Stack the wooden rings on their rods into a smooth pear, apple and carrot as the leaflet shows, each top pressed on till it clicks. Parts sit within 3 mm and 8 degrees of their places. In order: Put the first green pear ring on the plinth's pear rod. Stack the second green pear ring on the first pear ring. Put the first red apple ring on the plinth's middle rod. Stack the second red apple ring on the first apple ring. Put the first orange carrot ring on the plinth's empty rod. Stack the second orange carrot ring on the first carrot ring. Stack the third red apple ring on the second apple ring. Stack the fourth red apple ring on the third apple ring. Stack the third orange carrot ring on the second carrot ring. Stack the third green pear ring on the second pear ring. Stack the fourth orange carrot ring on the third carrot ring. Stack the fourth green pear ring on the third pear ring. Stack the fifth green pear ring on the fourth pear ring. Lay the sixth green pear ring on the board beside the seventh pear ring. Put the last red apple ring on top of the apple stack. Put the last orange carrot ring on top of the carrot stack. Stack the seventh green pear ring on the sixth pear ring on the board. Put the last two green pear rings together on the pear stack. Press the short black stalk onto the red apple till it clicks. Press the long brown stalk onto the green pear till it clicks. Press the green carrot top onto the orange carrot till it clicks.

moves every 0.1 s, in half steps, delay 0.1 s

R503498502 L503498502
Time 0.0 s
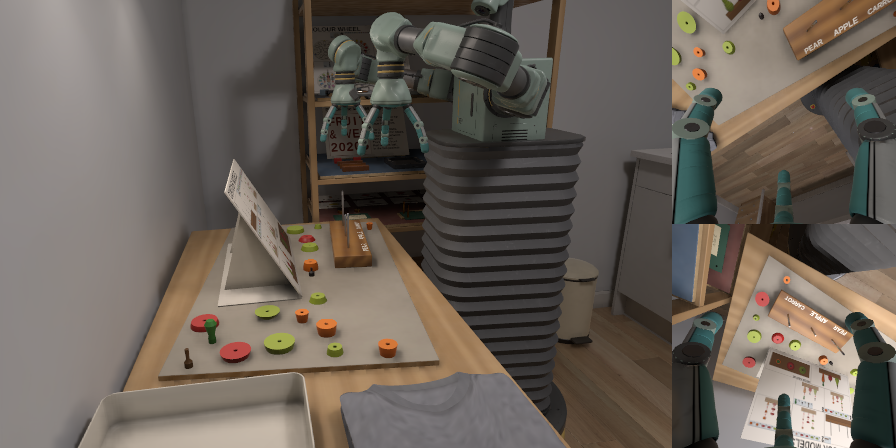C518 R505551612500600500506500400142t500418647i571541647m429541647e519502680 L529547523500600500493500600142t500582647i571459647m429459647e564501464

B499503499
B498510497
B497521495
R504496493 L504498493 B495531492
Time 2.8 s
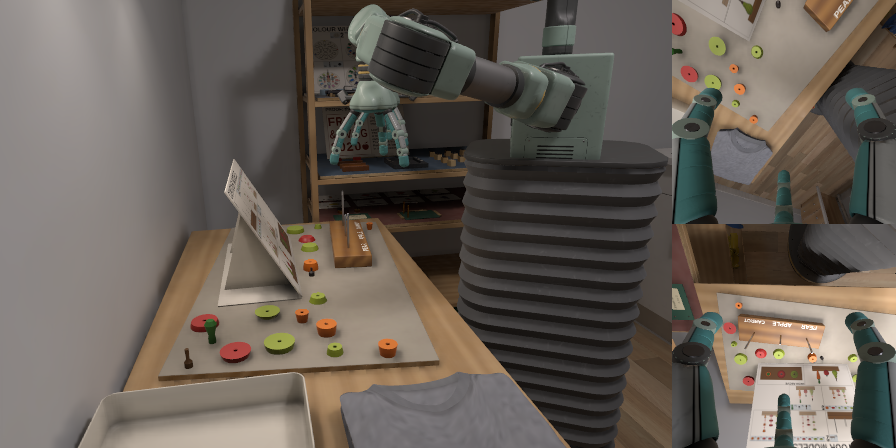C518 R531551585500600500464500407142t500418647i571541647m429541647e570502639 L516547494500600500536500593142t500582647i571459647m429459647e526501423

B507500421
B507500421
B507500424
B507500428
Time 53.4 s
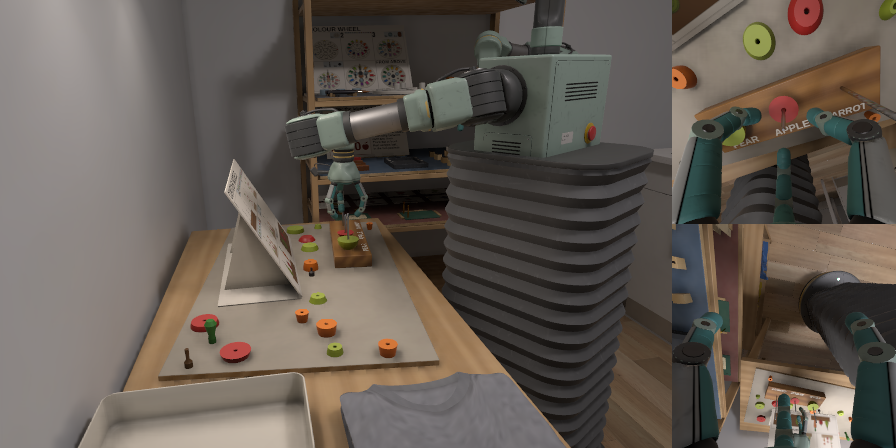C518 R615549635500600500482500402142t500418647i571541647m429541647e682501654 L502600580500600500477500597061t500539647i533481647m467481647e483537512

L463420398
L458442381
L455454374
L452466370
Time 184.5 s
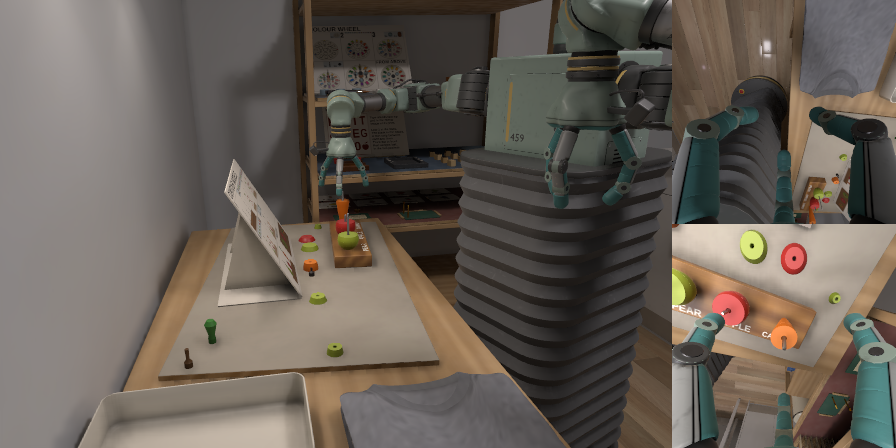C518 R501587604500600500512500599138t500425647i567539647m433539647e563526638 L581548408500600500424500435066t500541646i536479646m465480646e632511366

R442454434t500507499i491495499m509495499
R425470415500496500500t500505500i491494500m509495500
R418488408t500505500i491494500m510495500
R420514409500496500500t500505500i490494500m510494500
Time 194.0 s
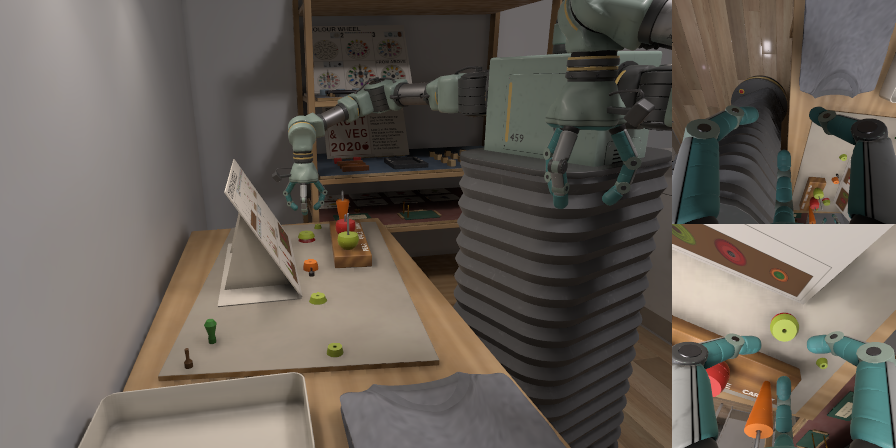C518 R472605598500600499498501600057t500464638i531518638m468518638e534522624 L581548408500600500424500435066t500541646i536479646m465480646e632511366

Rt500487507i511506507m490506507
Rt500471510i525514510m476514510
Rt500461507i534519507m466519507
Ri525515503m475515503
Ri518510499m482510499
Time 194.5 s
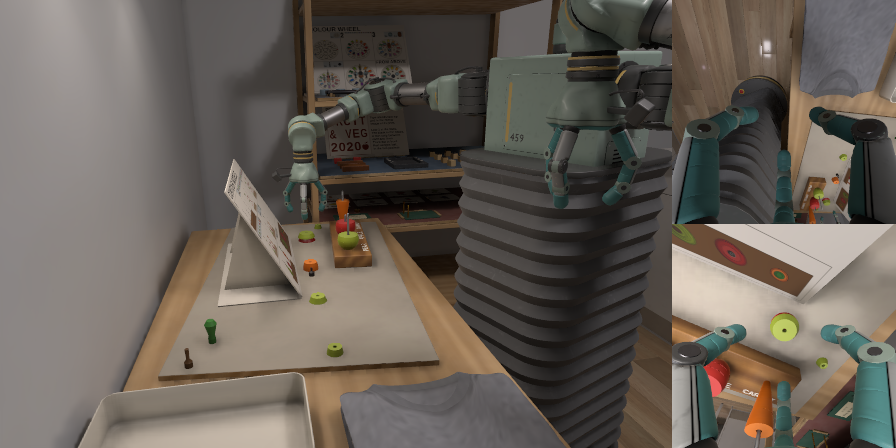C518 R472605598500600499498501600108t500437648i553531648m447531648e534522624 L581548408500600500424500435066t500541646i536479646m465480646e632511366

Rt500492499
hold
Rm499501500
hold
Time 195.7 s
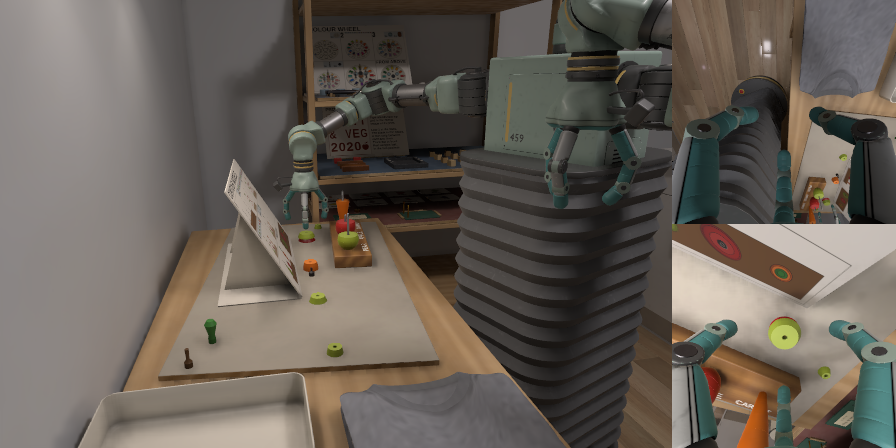C518 R472612598500600500494500600110t500435647i554531647m446531647e532524623 L581548408500600500424500435066t500541646i536479646m465480646e632511366

Rt500507500i490494500m510494500
Rt500508500i490494500m510494500
Rt500508500i490494500m510494500
Rt500509500i491495500m504498500
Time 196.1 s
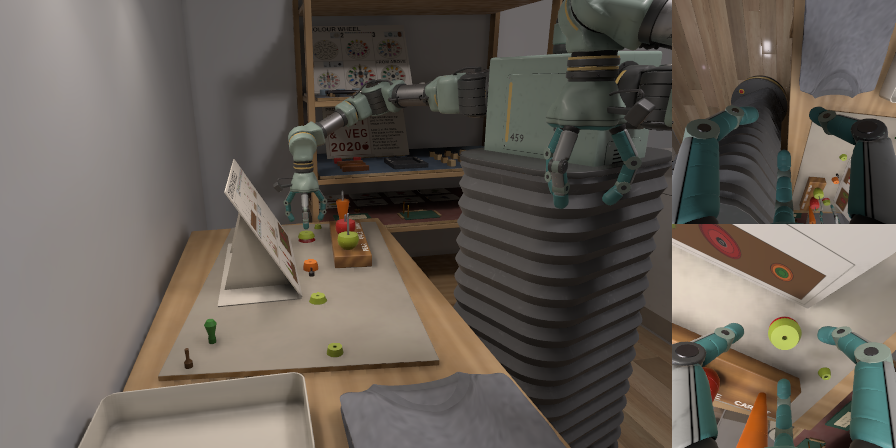C518 R472613598500600500494500600087t500443647i542525647m458524647e532524622 L581548408500600500424500435066t500541646i536479646m465480646e632511366

Rt500509500i495497500m504498500
Rt500510500i497498500m504498500
Rt500501500i497499500m503499500
Rt500504499i492496498m508495498
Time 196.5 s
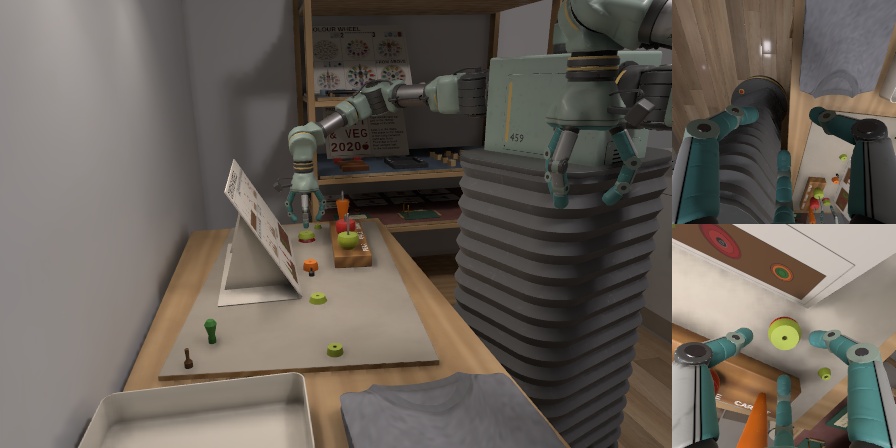C518 R472613598500600500494500600069t500454647i535520647m464521647e532524622 L581548408500600500424500435066t500541646i536479646m465480646e632511366

Rt500504500i499500500m501499500
hold
Rt500501501m498501501
Rt500502500i502501500
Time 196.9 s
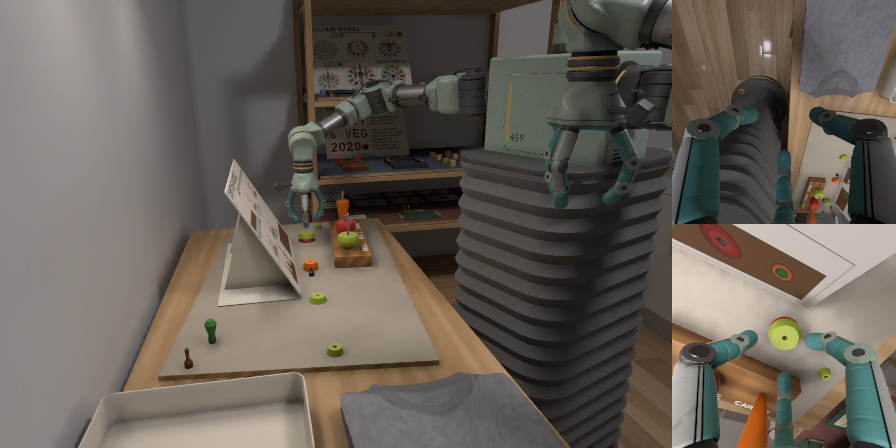C518 R472613598500600500494500600061t500459647i532519647m468519646e532524622 L581548408500600500424500435066t500541646i536479646m465480646e632511366

R502512501
R502536501
R500550500
R500548500
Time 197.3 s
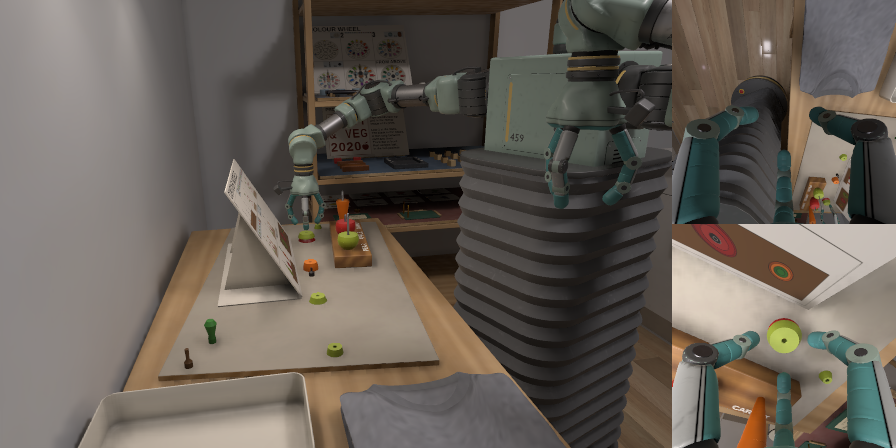C518 R472616598500600500494500600062t500460647i533520647m467519647e531524622 L581548408500600500424500435066t500541646i536479646m465480646e632511366

R500540500
R502534501
R503526499e487504487
R504518500e486502489
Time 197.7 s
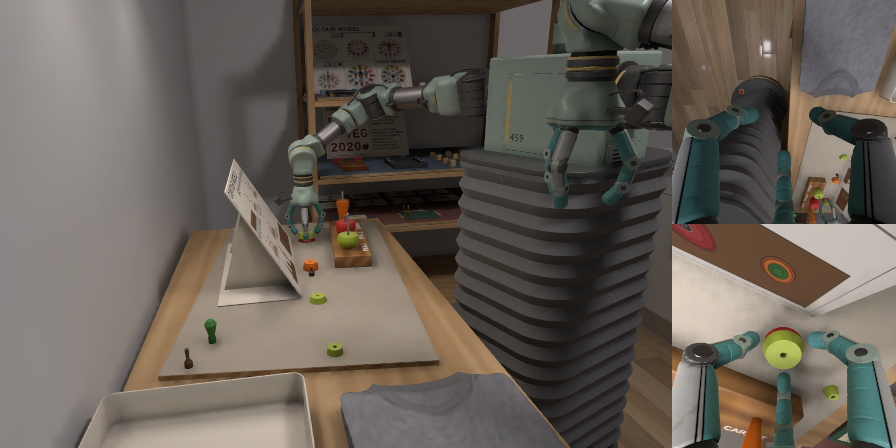C518 R472623598500600500494500600062t500460647i533520647m467519647e528526619 L581548408500600500424500435066t500541646i536479646m465480646e632511366

R503508499
hold
hold
hold
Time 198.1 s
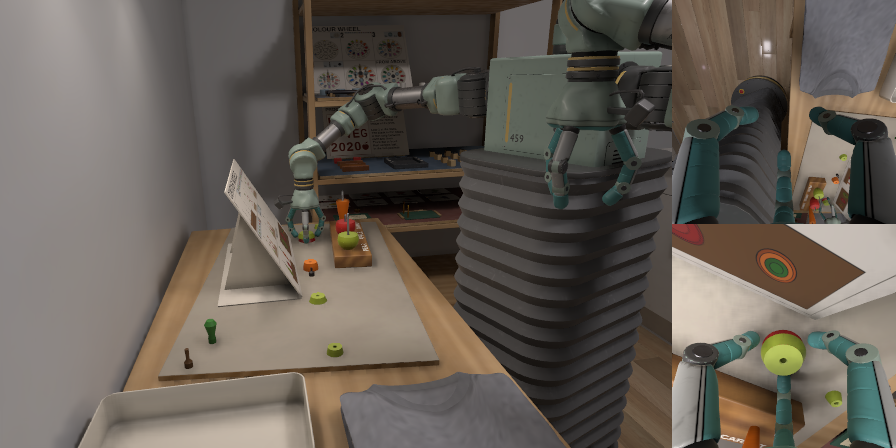C518 R472626598500600500494500600062t500460647i533520647m467519647e527526618 L581548408500600500424500435066t500541646i536479646m465480646e632511366

Rt500501500i499499500m501500500
Rt500505500i496497500m505497500
hold
Rt500505500i496497500
Rt500505500i496498500m504498500
Rt500501500i499500500m501499500
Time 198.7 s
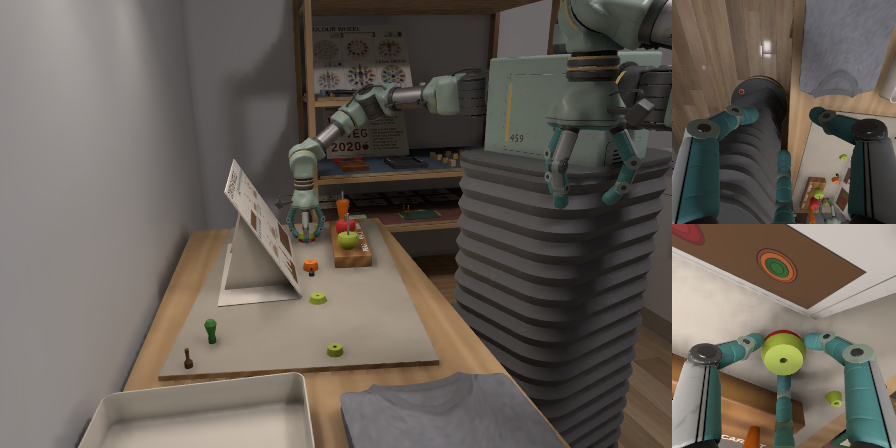C518 R472626598500600500494500600052t500465647i530517647m471517647e527526618 L581548408500600500424500435066t500541646i536479646m465480646e632511366

Rt500503499i495497498m505497498
Rt500504499i494496498m506496498
Rt500505499m507496498
hold
hold
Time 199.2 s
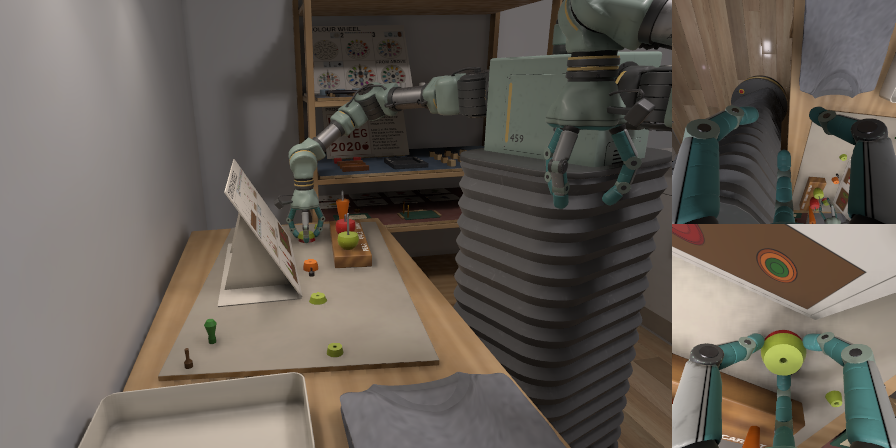C518 R472626598500600500494500600050t500466647i529516646m472516646e527526618 L581548408500600500424500435066t500541646i536479646m465480646e632511366

R503494499
R503492499
R503486499
R503480499
R503468499
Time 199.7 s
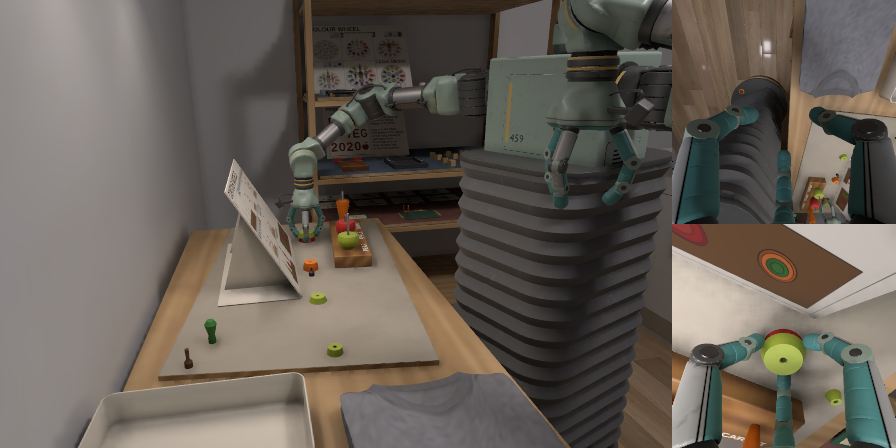C518 R472625598500600500494500600050t500466647i529516646m472516646e527526619 L581548408500600500424500435066t500541646i536479646m465480646e632511366

R503456499
R503440499
R504424498
R511404490500494500500
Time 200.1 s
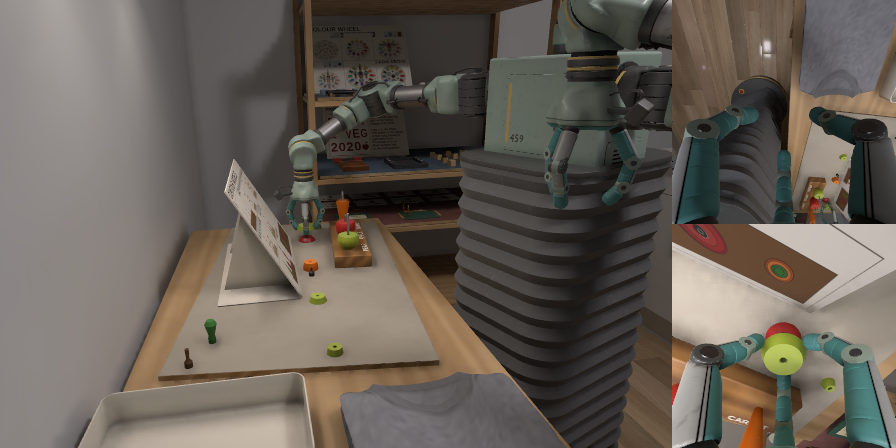C518 R472618598500600500494500600050t500466647i529516646m473516646e529525621 L581548408500600500424500435066t500541646i536479646m465480646e632511366

R523388477500486500500
R542388458500480500500
R561400439500478500500
R576420422500478500500
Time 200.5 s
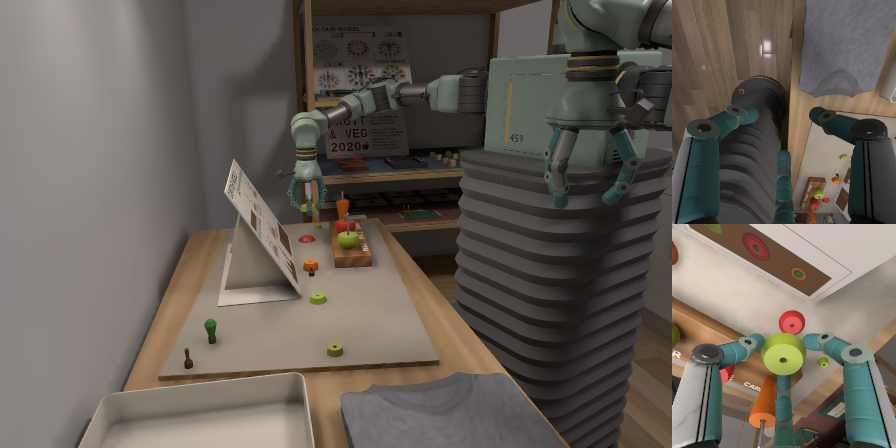C518 R476601593500600500486500599050t500466647i529516646m473516646e535522625 L581548408500600500424500435066t500541646i536479646m465480646e632511366

R586438412500480500500
R592456406501480498500
R596468404501478498500
R597478402501478498500
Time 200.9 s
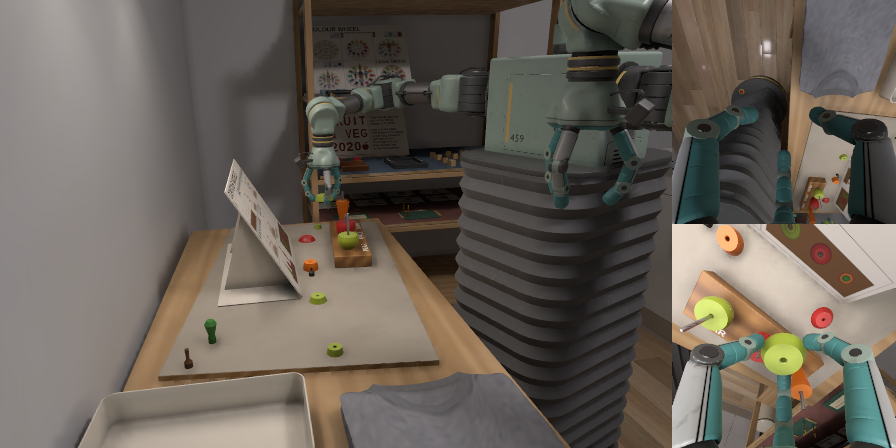C518 R490591579499600500475500597050t500466647i529516646m473516646e540521628 L581548408500600500424500435066t500541646i536479646m465480646e632511366

R595484401498478499500
R583488413498482499500
R569492432498486499500
R545494457
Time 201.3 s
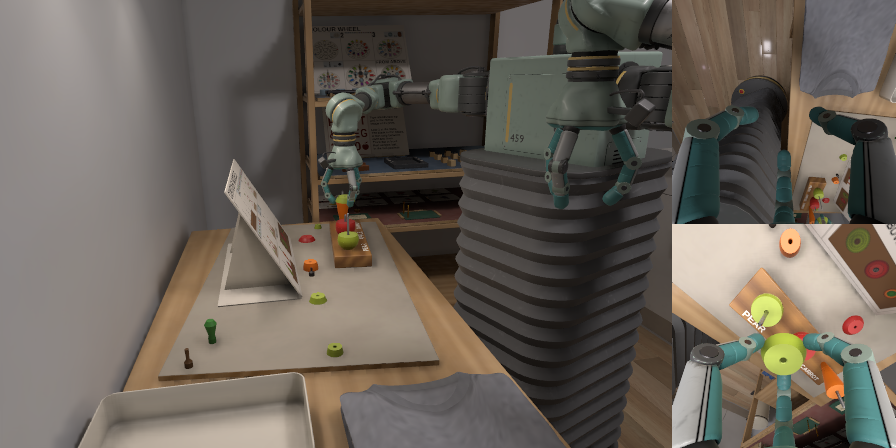C518 R504589564500600500463500593050t500466647i529516646m473516646e537521626 L581548408500600500424500435066t500541646i536479646m465480646e632511366

hold
R509496494500498500500
hold
hold
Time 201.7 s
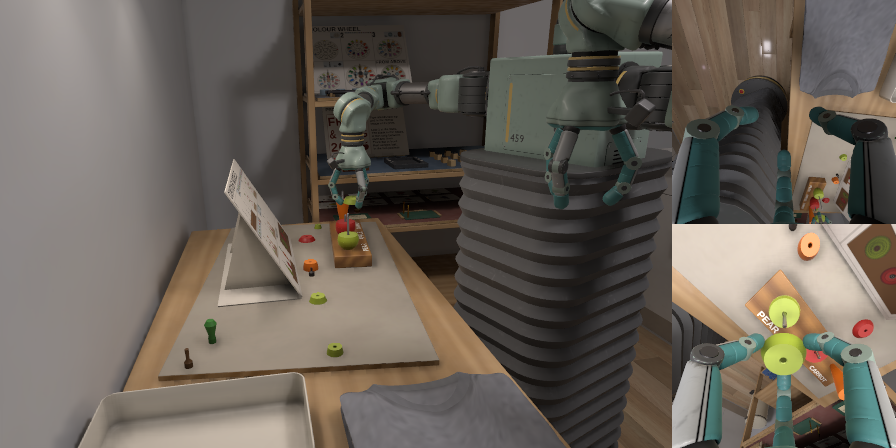C518 R508588560500600500461500592050t500466647i529516646m473516646e534521625 L581548408500600500424500435066t500541646i536479646m465480646e632511366

R503498499
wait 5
R487506483
R475514468
R475526468
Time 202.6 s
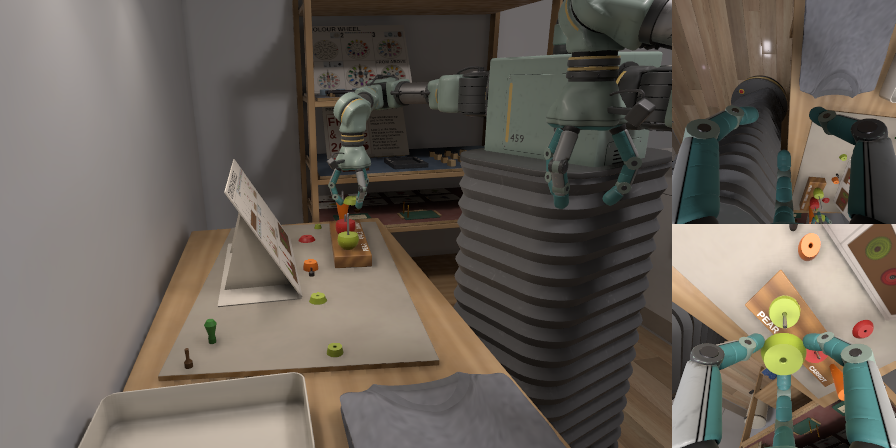C518 R508589559500600500461500592050t500466647i529516646m473516646e534521624 L581548408500600500424500435066t500541646i536479646m465480646e632511366

R484530481e470500480
R495528492e482500487
R501520498t500506498m505496499e492500493
R504518500e494504494
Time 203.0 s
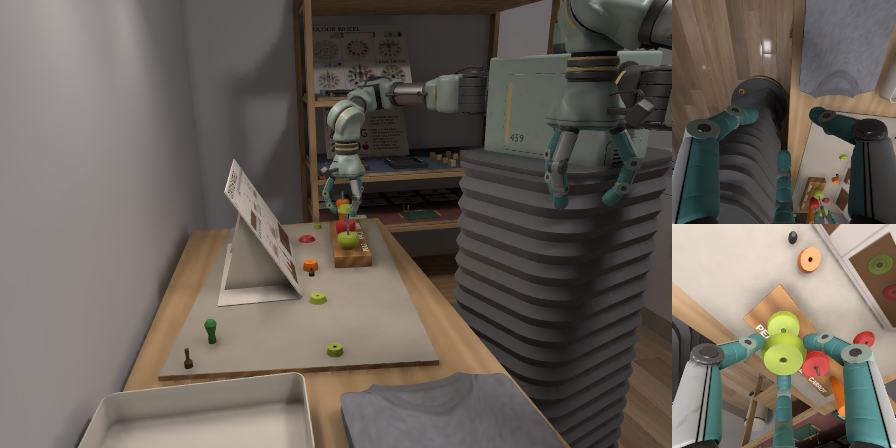C518 R504593555500600500461500592050t500466647i529516646m473516646e528521620 L581548408500600500424500435066t500541646i536479646m465480646e632511366

R503522502e493504496
R502536501
R502550501
R503560499
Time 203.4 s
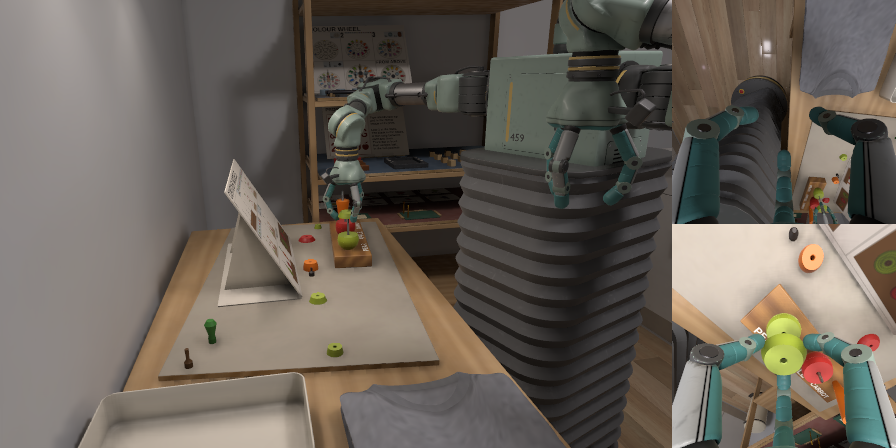C518 R504598555500600500461500592050t500467646i529517646m472516647e528522619 L581548408500600500424500435066t500541646i536479646m465480646e632511366

R503562499
R503548499
R502528501t500504499i496497499m505497498
R502510501t500501500i499499500m502499500
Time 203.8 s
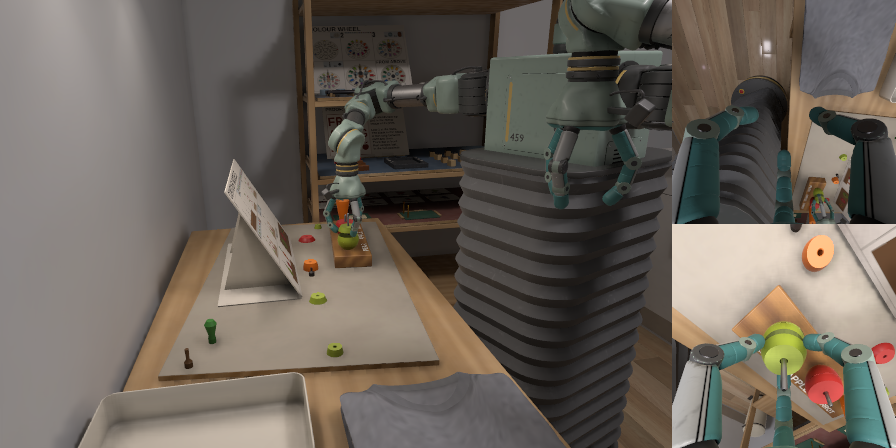C518 R504608555500600500460500592050t500467646i529517646m472516647e526524617 L581548408500600500424500435066t500541646i536479646m465480646e632511366

Rt500499500i501500500m499500500
Rt500498500i502501500m498501500
Rt500497500i503502500m497502500
Rt500496500i503502500m496502500
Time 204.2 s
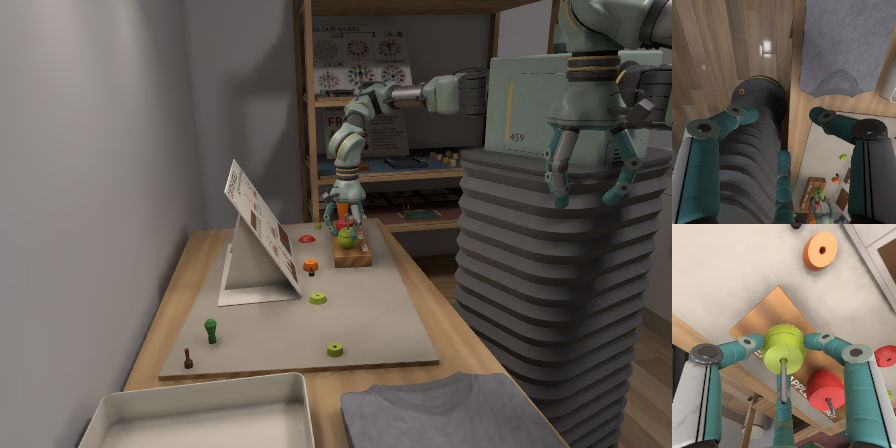C518 R504609555500600500461500592052t500465647i530517647m471516647e525525617 L581548408500600500424500435066t500541646i536479646m465480646e632511366

Rt500497500m496503500
Rm497502500
hold
hold
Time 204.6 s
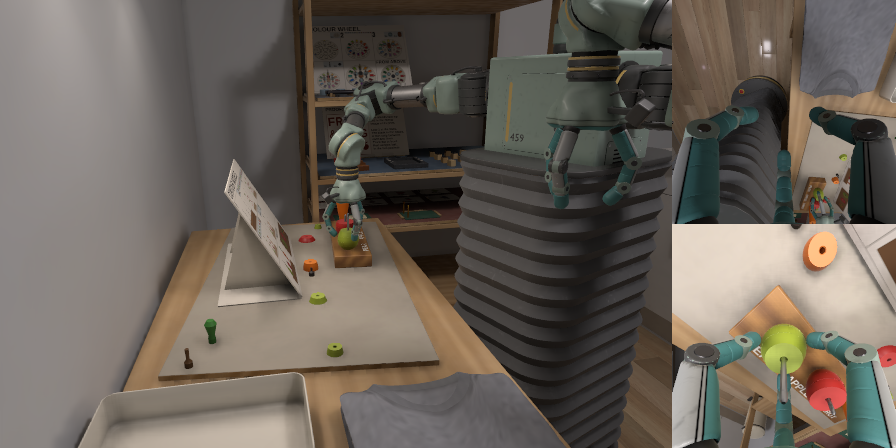C518 R504609555500600500461500592061t500462647i533519647m467519647e525525617 L581548408500600500424500435066t500541646i536479646m465480646e632511366

R502490501
R502478501
R503454499
R503430499
R503414499
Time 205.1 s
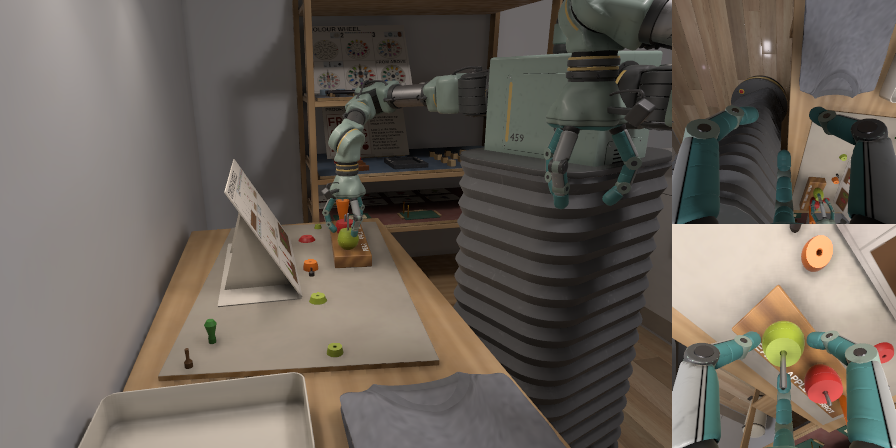C518 R504605555500600500461500592061t500462647i533519647m466519647e526524618 L581548408500600500424500435066t500541646i536479646m465480646e632511366

R502406497500498500500t500504500i497498500m504497500
R495404478500488500500t500505500i496497500m505497500
R487406452500478500500t500505500
R478420421501468498500t500501500i499499500m502499499e436474436
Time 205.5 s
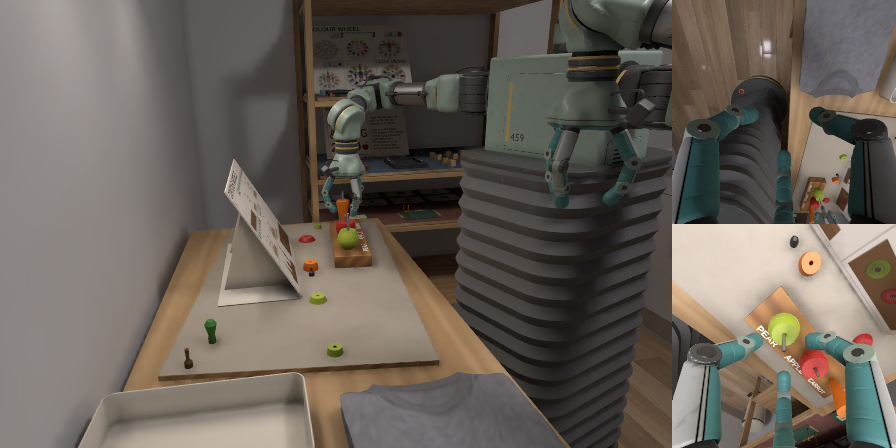C518 R504590553499600500458500591053t500465647i530517647m470517647e528521620 L581548408500600500424500435066t500541646i536479646m465480646e632511366

R470440400501466498500t500505499i494497499m507496498e418470415
R467462384501464498500t500502500i498499500m502499500
R466476379500464500500t500503499i496498499m504498499
R467488377500464500500t500500501i501501501m499501501
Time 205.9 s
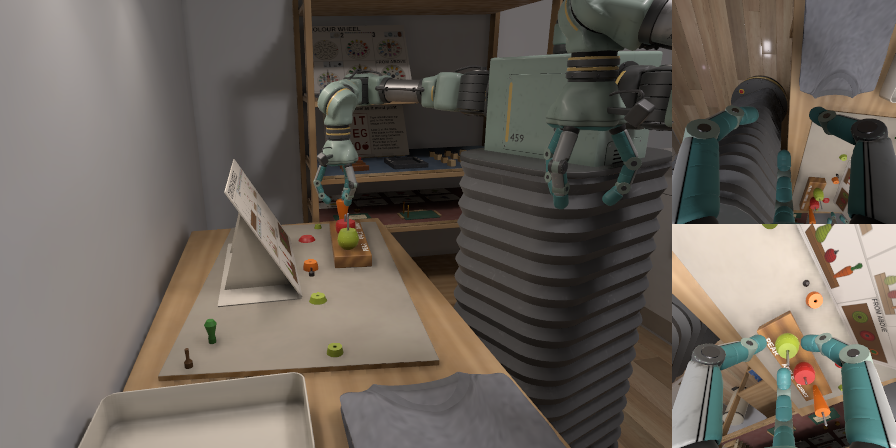C518 R498581537500600500441500581045t500469646i526515646m474515646e516517608 L581548408500600500424500435066t500541646i536479646m465480646e632511366

R467496377499466502500
R466508379499466502500
R465520380499466502500
R466538386500464500500
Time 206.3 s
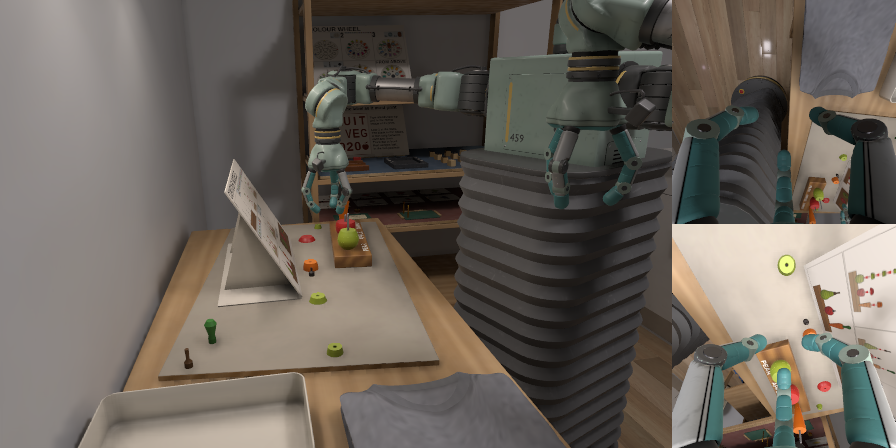C518 R492581517500600500426500567046t500469647i527516647m473515647e504515588 L581548408500600500424500435066t500541646i536479646m465480646e632511366

R470556395499464502500
R475578410499464502500
R481596428499464502500
R487610448499464502500
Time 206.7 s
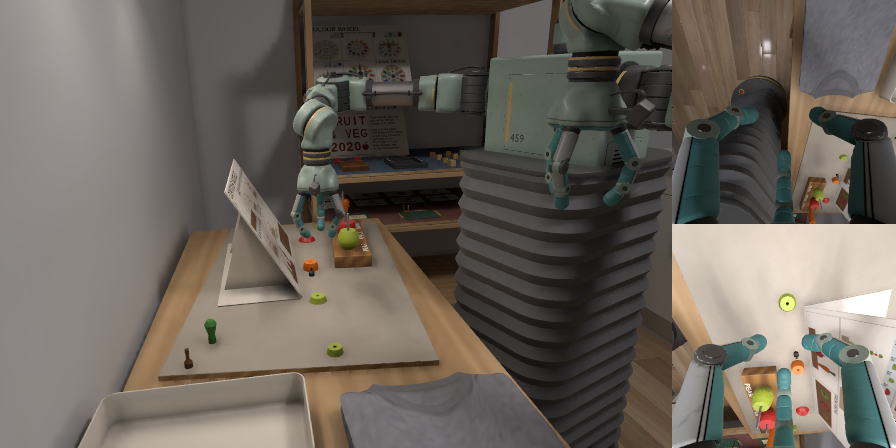C518 R487591500500600501414500551046t500469647i527516647m473515647e498518570 L581548408500600500424500435066t500541646i536479646m465480646e632511366

R490616466497466501500
R494604480497470501500
R496586491499476502500
R500554496499484502500
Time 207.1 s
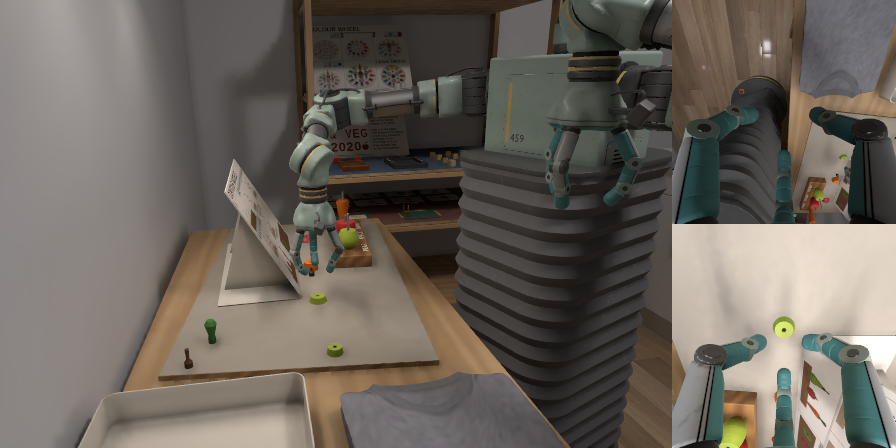C518 R485610493500600500406500533046t500469647i527516647m473515647e497528560 L581548408500600500424500435066t500541646i536479646m465480646e632511366

hold
R502508501
hold
hold
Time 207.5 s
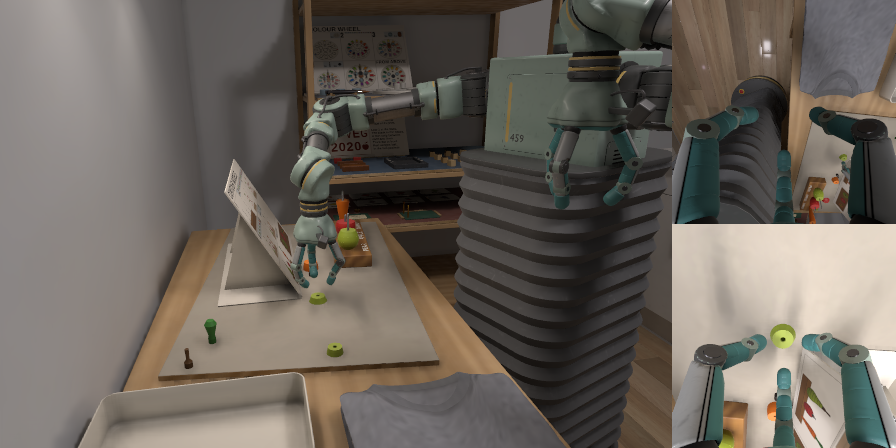C518 R485615493500600500404500528046t500469647i527516647m473515647e497532559 L581548408500600500424500435066t500541646i536479646m465480646e632511366

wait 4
R501498503
hold
hold
R501522505
R502546508
R503558507
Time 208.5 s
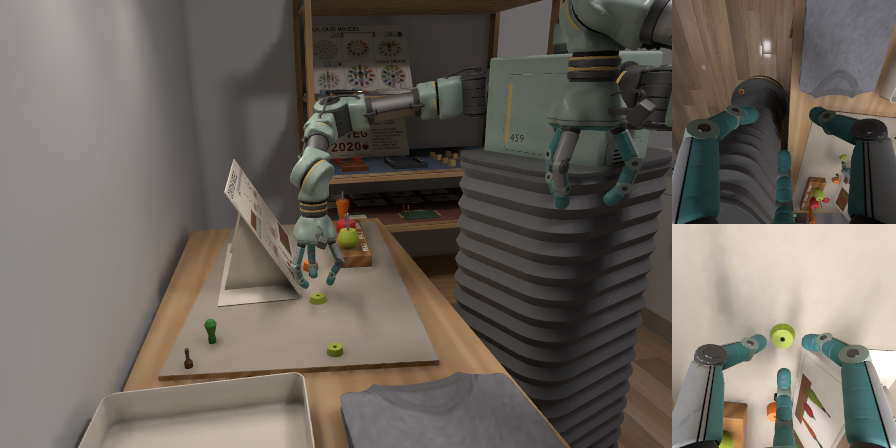C518 R485616493500600500404500529046t500469647i527516647m473515647e497533559 L581548408500600500424500435066t500541646i536479646m465480646e632511366

R502552504
R503536502
R503522502
hold
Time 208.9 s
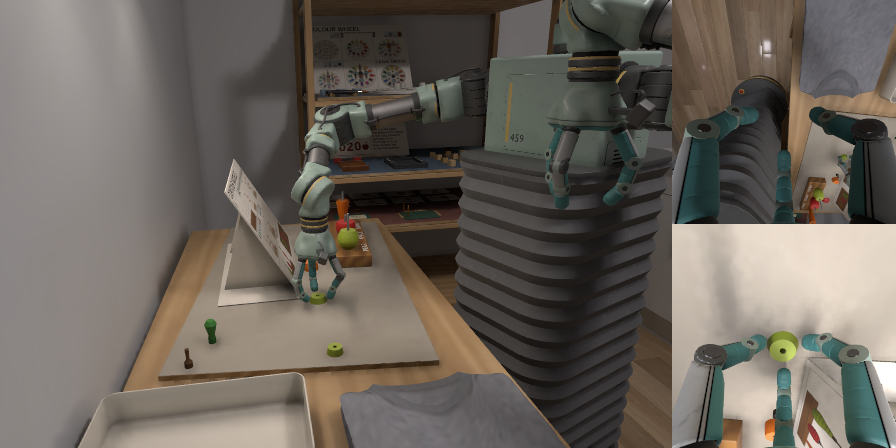C518 R485625494500600500404500529046t500469647i527516647m473515647e498538558 L581548408500600500424500435066t500541646i536479646m465480646e632511366

hold
R501500503
Rt500506500i495497500m505497500
hold
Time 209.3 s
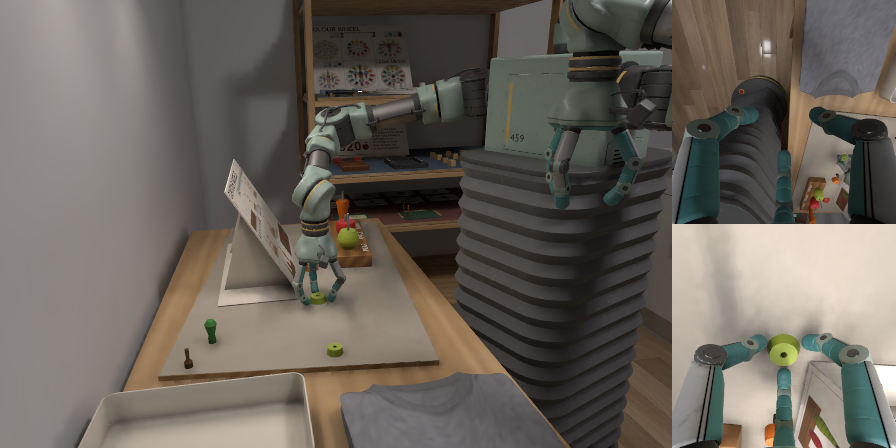C518 R485626494500600500404500529046t500469647i527516647m473515647e498539558 L581548408500600500424500435066t500541646i536479646m465480646e632511366

Rt500507500
Rt500506499i495497499m505497499
Rt500508497i492495497m508495497
Rt500519492i478487489m521488489
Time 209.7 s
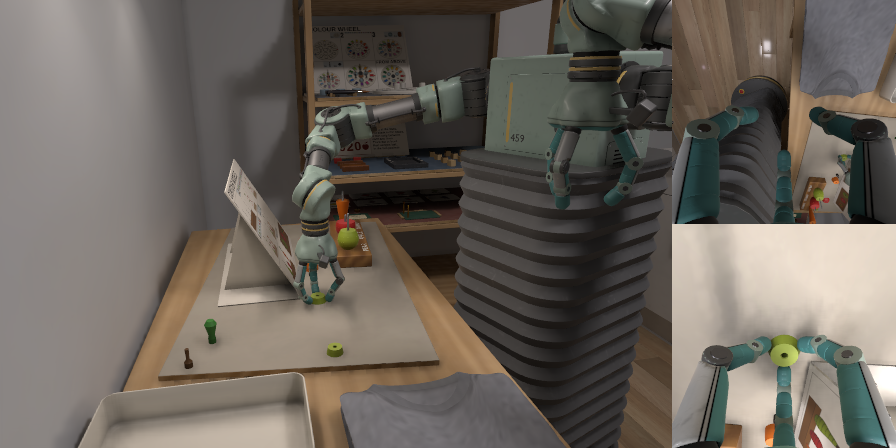C518 R485626494500600500404500529034t500475647i522513647m479512647e498539558 L581548408500600500424500435066t500541646i536479646m465480646e632511366

Rt500526486i470482480m530483480
Rt500524488i471483482m528484482
Rt500522489i473484483m526485484
Rt500521490i474485484m525485485
Ri475485485m525486485
Rt500520490m524486485
hold
Rm524486486
hold
R502496501
R502492501
R502486501
